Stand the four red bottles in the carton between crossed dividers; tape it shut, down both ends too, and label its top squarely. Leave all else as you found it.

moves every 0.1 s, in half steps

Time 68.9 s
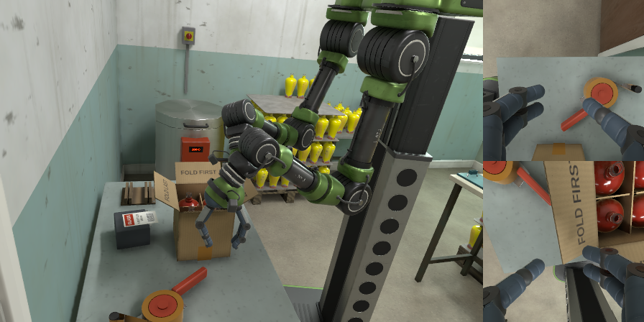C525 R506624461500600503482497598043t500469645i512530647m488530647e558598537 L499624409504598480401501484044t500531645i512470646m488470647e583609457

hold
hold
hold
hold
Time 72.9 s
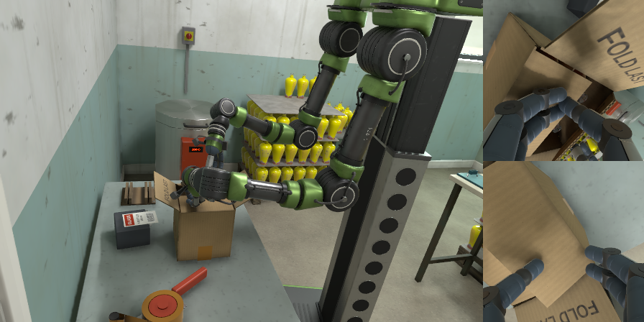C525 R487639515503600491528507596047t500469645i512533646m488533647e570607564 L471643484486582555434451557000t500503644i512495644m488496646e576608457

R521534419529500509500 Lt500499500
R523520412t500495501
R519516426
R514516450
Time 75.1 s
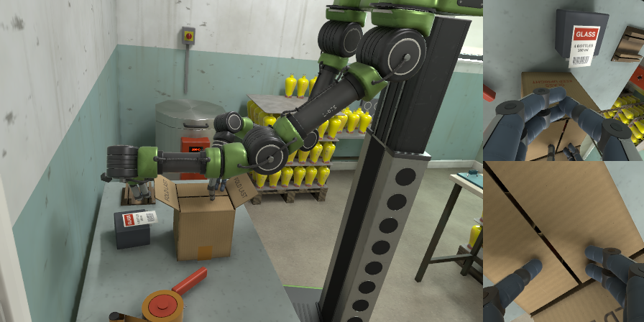C525 R491644500501600501527498596049t500466646i512533646m488533647e569606558 L437634470513589543466463587000t500504644i512494646m488496646e521580447

Rt500499500 L534512526
L568480528
L588462526
Rm500499500 L602464527
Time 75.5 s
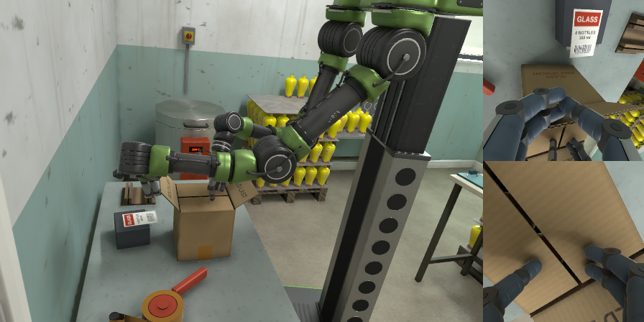C525 R491644500500600501527499596049t500466646i512533646m488532647e569606558 L446632474514590542468464588000t500504644i512494646m488496646e528587449

L609478528
L610500530m500501500
L606520528
Rm500500499 L598546525
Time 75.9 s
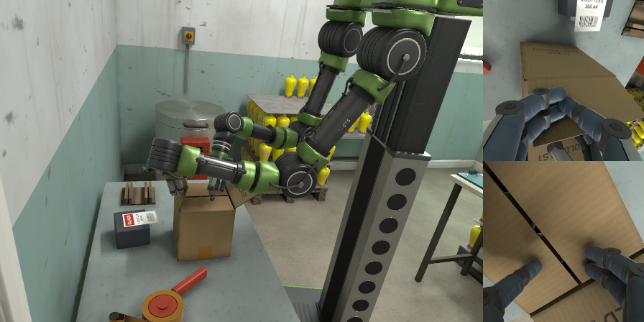C525 R491644500500600501527499596049t500466646i512533646m488532647e569606558 L463632478513590542468464588000t500504644i512494646m488497646e544598452

L583562520t500499499
L563568516
Rm500501500 L543560512t500499499
Rm500501501 L526542508
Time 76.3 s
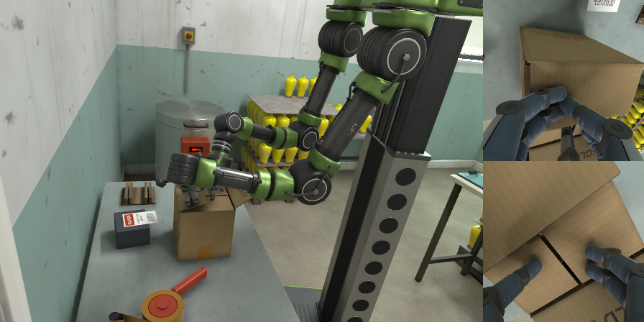C525 R491644500500600501527499596049t500466646i512533646m488532646e569606558 L472641481514590542468464588000t500504644i512496645m488497646e555603454

hold
R503502503500500500500
Lt500499500
Rt500499499
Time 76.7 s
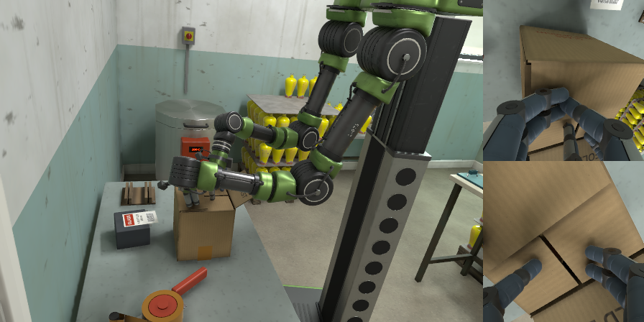C525 R491644500500600502527498596049t500466646i512533646m488533646e569606558 L473643481513590542468464588000t500505644i512497644m488496646e556604455

Rm500501500
Rt500497499i500502500m500502500 L504504502t500499499
R503486506t500495500i500503500m500505500 L499488499t500505501i500491503m500494501
R505464509 L492464494t500525503i500476505m500477503
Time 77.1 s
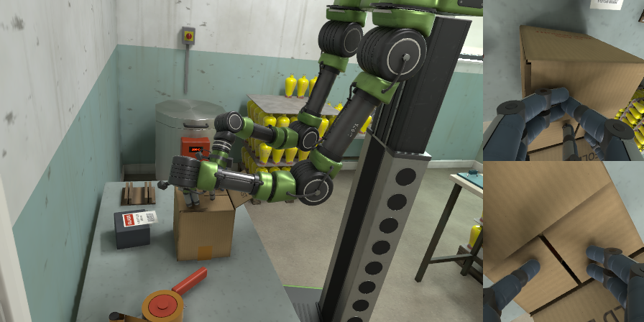C525 R491644500500600502527498596055t500463645i512534646m488535646e569606558 L473642481514590542469464588000t500508645i512496644m488494647e556604455

R508430515t500497501 L482432486t500538502i500461504m500463502
R510402518t500500501m500501500 L475404482t500537500i500459501m500460500
R510386518m500499500 L475384482t500524498i500469498m500466497
R508382515 L481378485t500511498i500486498m500475495
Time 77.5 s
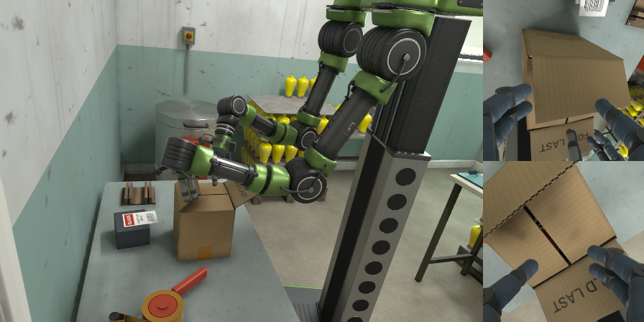C525 R492628503500600501527499596057t500462646i512536646m488537646e568606558 L469627478514590542468464588078t500548646i512453647m488452647e551602453

R505396509t500501500 L489388491i500496499m500492498
R504414504 L496410496m500502500
R503444503 L500440500t500499500i500501500m500506501
Lt500499500
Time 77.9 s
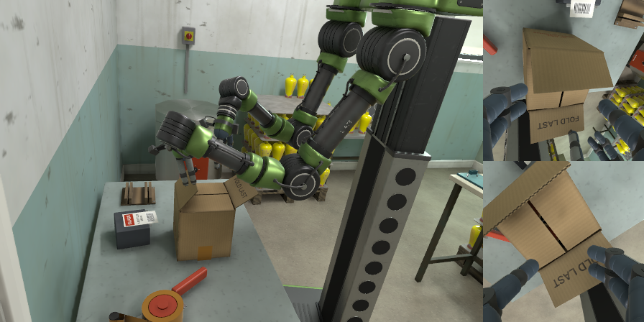C525 R493615503500600501527499596056t500463646i512536646m488536646e563604555 L468613477514590542468464588082t500549645i512451646m488450646e546599452

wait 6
R503500500
hold
hold
R503500500
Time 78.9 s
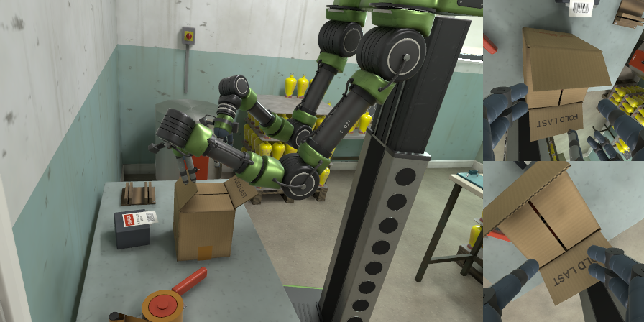C525 R493615503500600502527498596056t500463646i512536646m488536646e562604555 L468612477514590542468464588081t500549645i512452646m488451646e545599452

hold
L503498500
hold
B495503502
B483509506
L506498500 B468516512
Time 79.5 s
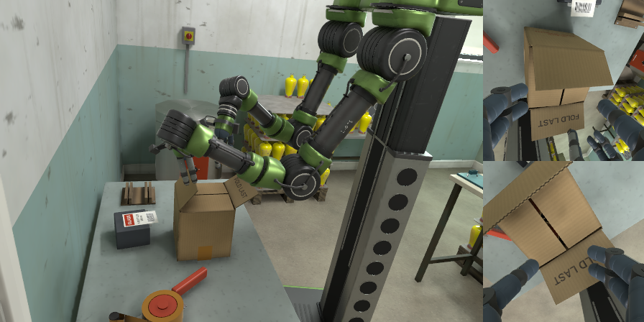C525 R494615502501600501527499596056t500463646i512536646m488536646e564604553 L469613475514590542467464588081t500549645i512452646m488451646e548599450

B456521516
B451523517
B453522516
B463518513
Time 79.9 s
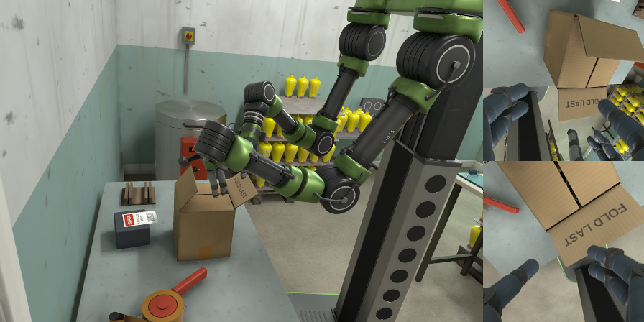C525 R516614486500600502522498597056t500463646i512536646m488536646e581604542 L493612459511590543464463586081t500549645i512452646m488451646e570599439

B478511508
B494506504
B502509505
B505521511
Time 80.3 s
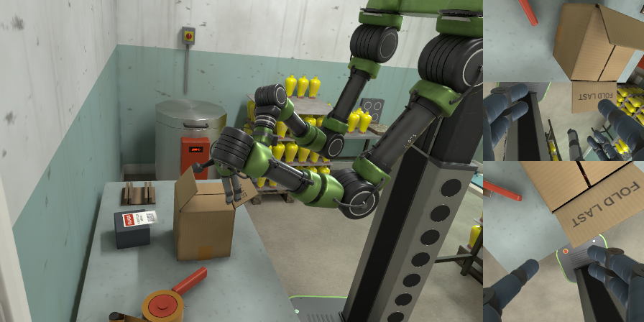C525 R521615482500600501520499598056t500463646i512536646m488536646e586604537 L498612454511590543462464585081t500549645i512452646m488451646e577599434

B504535517
B504546522
B504555526
B504560528
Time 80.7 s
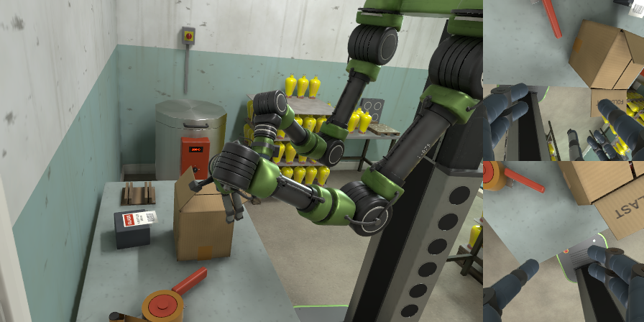C525 R521615457500600501515499599056t500463646i512536646m488536646e583604517 L500612428508590544457464583081t500549645i512452646m488451646e580599413

B505562529
B505560529
B505556527
B504549524
